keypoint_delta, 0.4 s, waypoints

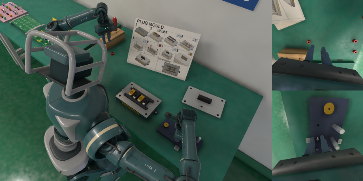R 232 906 406, 0 100 -1, 41 1 91, 20. L -170 766 993, 3 100 2, -81 3 -58, 24. Base. Camera 944, 2 79 61, 100 -2 0

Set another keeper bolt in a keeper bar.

R500503500508500519492500482 L500500500 B500500500
